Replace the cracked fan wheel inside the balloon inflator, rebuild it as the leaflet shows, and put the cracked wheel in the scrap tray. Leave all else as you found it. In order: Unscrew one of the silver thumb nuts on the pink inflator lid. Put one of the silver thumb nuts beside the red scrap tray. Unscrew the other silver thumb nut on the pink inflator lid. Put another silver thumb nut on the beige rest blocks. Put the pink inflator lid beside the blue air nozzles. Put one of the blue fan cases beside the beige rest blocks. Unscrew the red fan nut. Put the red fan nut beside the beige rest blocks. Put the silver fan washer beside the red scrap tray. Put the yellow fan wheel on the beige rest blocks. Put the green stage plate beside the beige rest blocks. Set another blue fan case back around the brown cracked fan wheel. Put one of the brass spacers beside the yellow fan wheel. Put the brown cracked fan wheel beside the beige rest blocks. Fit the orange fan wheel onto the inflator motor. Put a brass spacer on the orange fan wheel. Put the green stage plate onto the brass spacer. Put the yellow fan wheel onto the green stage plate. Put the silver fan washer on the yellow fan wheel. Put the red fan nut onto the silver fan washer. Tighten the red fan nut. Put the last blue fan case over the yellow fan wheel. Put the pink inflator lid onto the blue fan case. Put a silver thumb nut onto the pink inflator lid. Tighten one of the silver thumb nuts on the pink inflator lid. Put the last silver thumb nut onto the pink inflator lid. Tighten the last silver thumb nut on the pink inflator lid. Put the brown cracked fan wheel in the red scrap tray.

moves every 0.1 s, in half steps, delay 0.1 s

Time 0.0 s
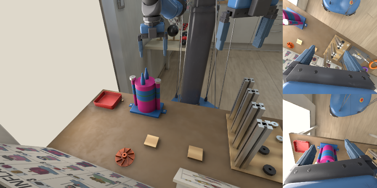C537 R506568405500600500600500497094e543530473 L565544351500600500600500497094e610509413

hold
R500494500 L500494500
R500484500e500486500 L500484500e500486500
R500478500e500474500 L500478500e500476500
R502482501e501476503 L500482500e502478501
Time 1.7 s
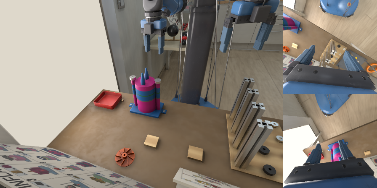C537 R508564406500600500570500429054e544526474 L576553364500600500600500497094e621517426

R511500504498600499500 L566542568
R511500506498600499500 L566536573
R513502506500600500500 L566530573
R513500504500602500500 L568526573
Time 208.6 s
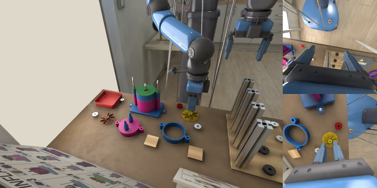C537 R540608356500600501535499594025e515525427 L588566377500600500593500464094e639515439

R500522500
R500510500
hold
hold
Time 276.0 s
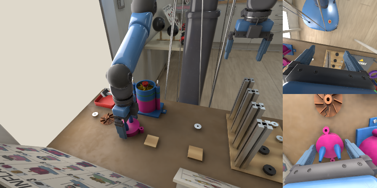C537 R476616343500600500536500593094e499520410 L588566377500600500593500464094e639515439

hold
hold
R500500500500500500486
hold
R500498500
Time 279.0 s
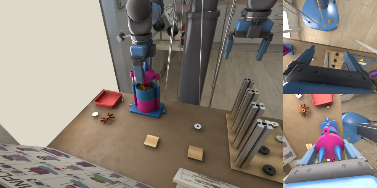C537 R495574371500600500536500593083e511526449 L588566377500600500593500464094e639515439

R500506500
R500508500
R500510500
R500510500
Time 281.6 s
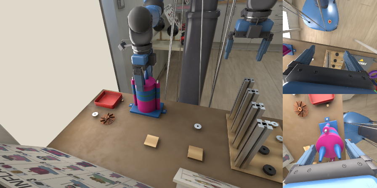C537 R495581371500600500536500593094e511526449 L588566377500600500593500464094e639515439

R511472491
R523482482
R541502472
R557522462500500500460
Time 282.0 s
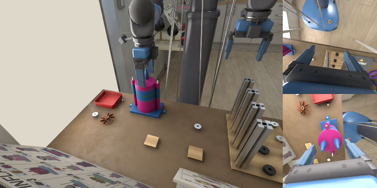C537 R499576368500600500536501593094e510526446 L588566377500600500593500464094e639515439

R566536454500500500460
R569546451501500498460
R570550449501500498460
R569552451498500499460
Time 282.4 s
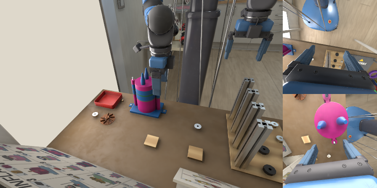C537 R513585358500600500536500593068e510526436 L588566377500600500593500464094e639515439

R568554453498500499473
R566554453
R566556453
R566558454
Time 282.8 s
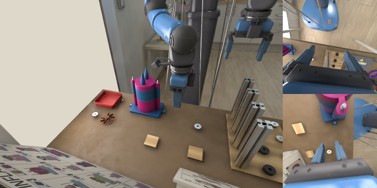C537 R528597348499600500536500593034e514524423 L588566377500600500593500464094e639515439

R558554458
R550548464
R535538476
R521526486
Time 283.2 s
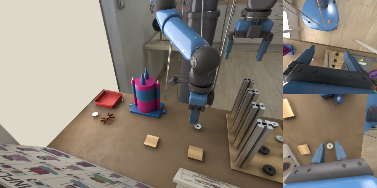C537 R541609339499600500536500593034e520520410 L588566377500600500593500464094e639515439

R509512492
hold
hold
R499500502
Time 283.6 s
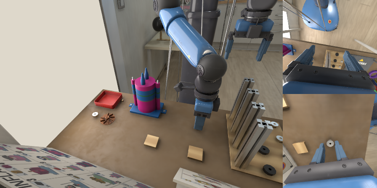C537 R542611338500600500536500593034e520519408 L588566377500600500593500464094e639515439

hold
hold
hold
R500514500
R500528500
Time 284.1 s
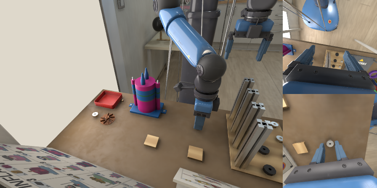C537 R542612338500600500536500593034e521518407 L588566377500600500593500464094e639515439

R500528500
R501518498
hold
hold
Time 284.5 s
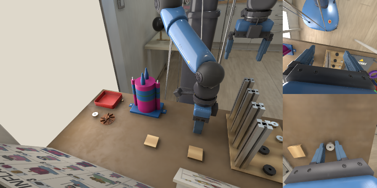C537 R542616338500600500536500593034e522517404 L588566377500600500593500464094e639515439

hold
R499500502500500500486
hold
hold
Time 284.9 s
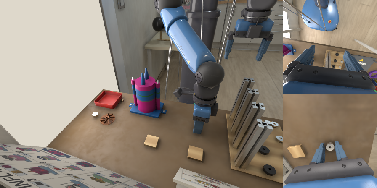C537 R542616338500600500536500593027e522517404 L588566377500600500593500464094e639515439

hold
hold
hold
R500484500500500500496
R498466499500498500500
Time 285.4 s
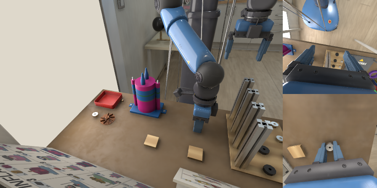C537 R542616338500600500536500593024e521517405 L588566377500600500593500464094e639515439

R495452503500482500500
R491440508500462500500
R482432515502438501500
R473428523502418501500
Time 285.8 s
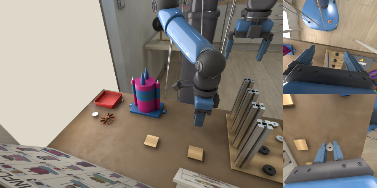C537 R541604339500600499516501599024e518521413 L588566377500600500593500464094e638515439

R465430530500412500500
R459434535500410500500
R454440537502410501500
R451444541502410501500
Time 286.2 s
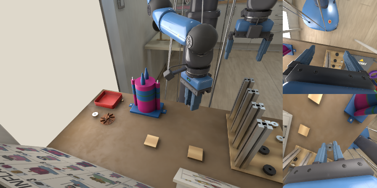C537 R533589346500600499452501588024e513524425 L588566377500600500593500464094e638515439

R448448544502410501500
R445452545499412502500
R442458546499428502500
R442464548502448501500
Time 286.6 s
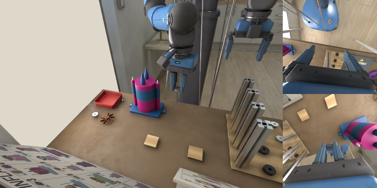C537 R519577356500600499406500535024e510526436 L588566377500600500593500464094e638515439

R445472545502472501500
R451482541
R463496530
R477506520
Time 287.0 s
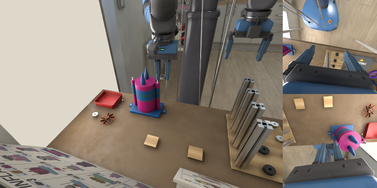C537 R510573364500600500403500524024e509526444 L588566377500600500593500464094e638515439

R489510509
R497512503
hold
R500502500
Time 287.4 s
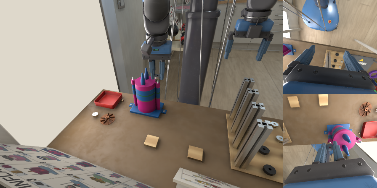C537 R508575366500600500403500524024e509526445 L588566377500600500593500464094e639515439

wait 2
R500500500
R500502500
R501506498
R500508500
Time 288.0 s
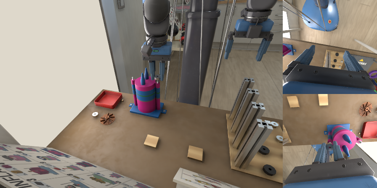C537 R507575366500600500403500524024e509526445 L588566377500600500593500464094e639515439

R500510500
R500512500
R500510500
hold
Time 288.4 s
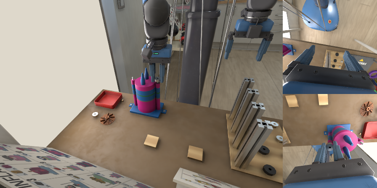C537 R507578366500600500403500524024e509526446 L588566377500600500593500464094e639515439

hold
R499500502500546500500
R499500502500592500500
R499500502500608500500
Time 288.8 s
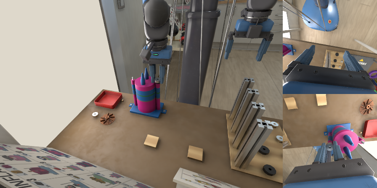C537 R508578366500600500411500546024e509526446 L588566377500600500593500464094e639515439

R500500500500610500500
R500500500500610500500
R500500500500610500500
R499500502500610500500
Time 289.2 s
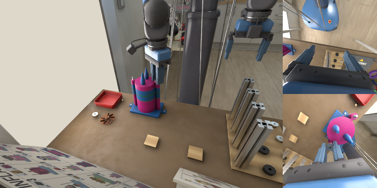C537 R507578366500600500474500597024e509526446 L588566377500600500593500464094e639515439

R499500502500610500500
R499500502500610500500
R500500500500608500500
R500500500500610500500
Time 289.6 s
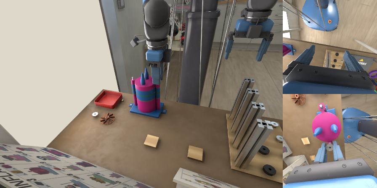C537 R507578366500600500555500584024e509526446 L588566377500600500593500464094e639515439

R500500500500610500500
R500500500500610500500
R500500500500610500500
R499500502500610500500
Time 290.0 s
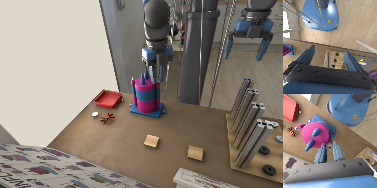C537 R508578366500600500599500516024e509526446 L588566377500600500593500464094e639515439

R499500502500610500500
R500500500500610500500
R500500500500608500500
R500500500500610500500
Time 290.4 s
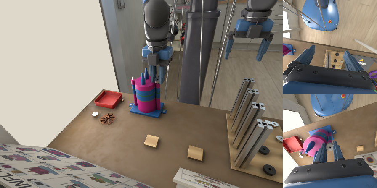C537 R508578366500600500578500437024e509526445 L588566377500600500593500464094e639515439

R500500500500610500500
R499500502500610500500
R499500502500610500500
R499500502500610500500
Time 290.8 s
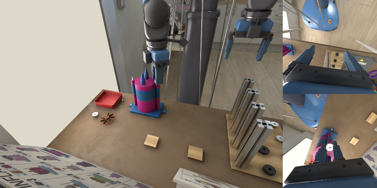C537 R508578366500600500506500400024e509526446 L588566377500600500593500464094e639515439

R499500502500608500500
R500500500500608500500
R500500500500610500500
R499500502500610500500
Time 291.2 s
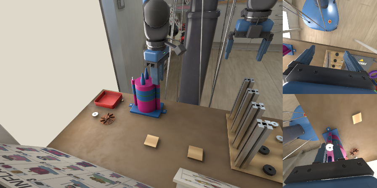C537 R508578366500600500430500428024e509526445 L588566377500600500593500464094e639515439

R499500502500604500515
R499500502500564500509
R499500502500522500500
hold
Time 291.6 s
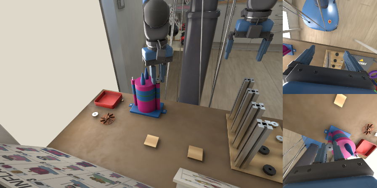C537 R508578366500600500402500480024e509526446 L588566377500600500593500464094e639515439

R500500500
hold
R501500498500492500500
R501500498500456500500
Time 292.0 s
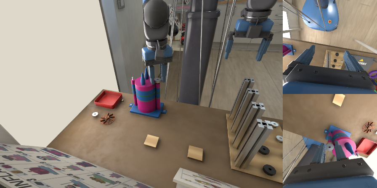C537 R507578366500600500402500480033e509526446 L588566377500600500593500464094e639515439

R500500500500418500500
R500498500500400500500
R499498502500398500500
R500500500500398500500
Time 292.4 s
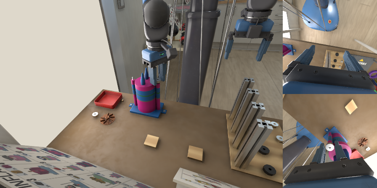C537 R507578366500600500431500427033e509526446 L588566377500600500593500464094e639515439

R500500500500396500500
R500500500500396500500
R500500500500398500500
R500500500500398500500
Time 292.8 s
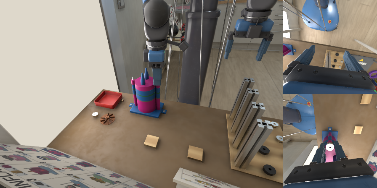C537 R507578366500600500503500400033e509526446 L588566377500600500593500464094e639515439

R500500500500398500500
R500500500500396500500
R500500500500396500500
R500498500500398500500
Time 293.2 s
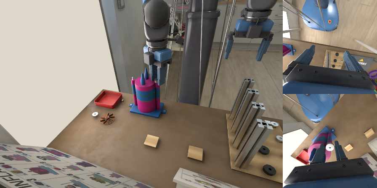C537 R507578366500600500579500439033e509526446 L588566377500600500593500464094e639515439

R500498500500398500500
R500500500500398500500
R500500500500398500500
R500500500500396500500
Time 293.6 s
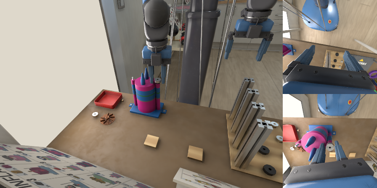C537 R507578366500600500600500502033e509526446 L588566377500600500593500464094e639515439

R500500500500396500500
R500500500500398500500
R500498500500398500500
R500498500500398500500
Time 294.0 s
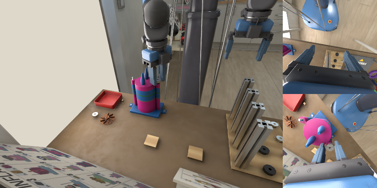C537 R507578366500600500569500573033e509526446 L588566377500600500593500464094e639515439

R500500500500396500500
R500500500500396500500
R500500500500398500500
R500500500500398500500
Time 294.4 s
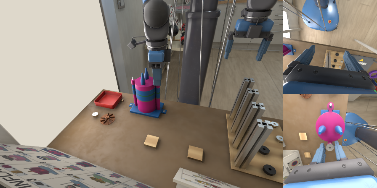C537 R507578366500600500497500600033e509526445 L588566377500600500593500464094e639515439

R499500502500396500500
R499500502500396500500
R500500500500404500500
R500500500498442499500
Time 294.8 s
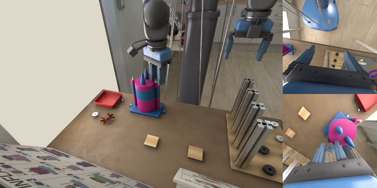C537 R507578366500600501428500569033e509526445 L588566377500600500593500464094e639515439

R500498500498480499500
hold
R500500500500500500487
hold
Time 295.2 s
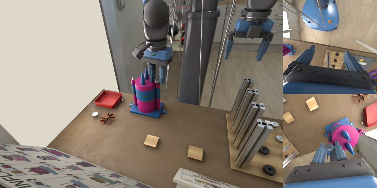C537 R507578366500600500417500555033e509526446 L588566377500600500593500464094e639515439

hold
hold
hold
hold
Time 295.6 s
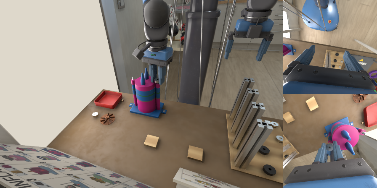C537 R508578366500600500417500555024e509526446 L588566377500600500593500464094e639515439

R500500500500544500500
R500500500502588501500
R500500500502602501500
R500500500500602500500
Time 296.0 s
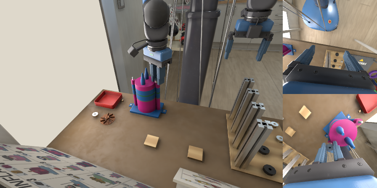C537 R508578366500600500456500590024e509526446 L588566377500600500593500464094e639515439

R500500500500602500500
R500500500500604500500
R499500502500604500500
R499500502500602500500
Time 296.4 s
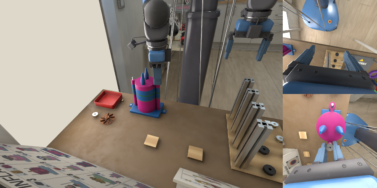C537 R508578366500600500541500591024e509526446 L588566377500600500593500464094e639515439

R499500502502604501500
R499500502502604501500
R499500502500602500500
R499500502500602500500
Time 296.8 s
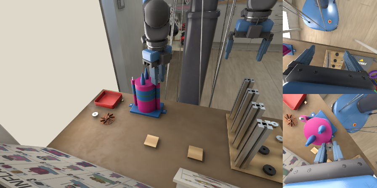C537 R508578366500600500589500545024e509526446 L588566377500600500593500464094e639515439

R499500502500604500500
R499500502500604500500
R499500502500602500500
R499500502500602500500
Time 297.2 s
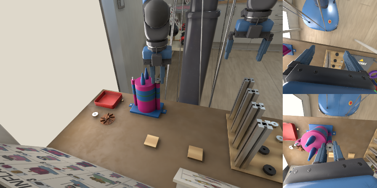C537 R507579366500600500595500468024e509526446 L588566377500600500593500464094e639515439

R499500502500604500500
R499500502500602500500
R500500500500602500500
R500500500500604500500
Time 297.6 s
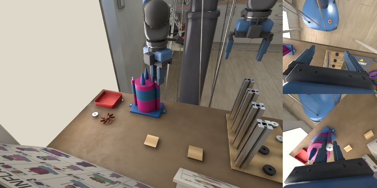C537 R507579366500600500545500411024e509526446 L588566377500600500593500464094e639515439

R500500500500602500500
R500500500500602500500
R500500500500604500500
R500500500500604500500
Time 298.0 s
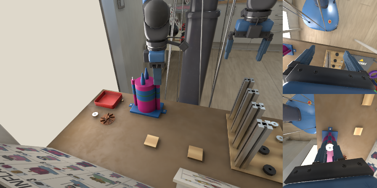C537 R507579366500600500468500405024e509526445 L588566377500600500593500464094e639515439

R500500500500602500500
R500500500500602500500
R500500500500604500500
R500500500500596500515
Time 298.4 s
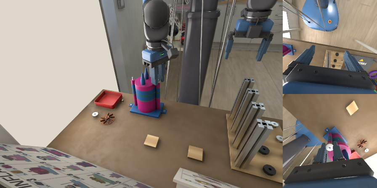C537 R507579366500600500410500455024e509526445 L588566377500600500593500464094e639515439

R500500500500560500509
hold
hold
hold
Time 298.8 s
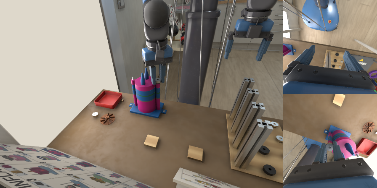C537 R507579366500600500402500480033e509526446 L588566377500600500593500464094e639515439

hold
R500498500500494500500
R500498500500456500500
R500500500500418500500
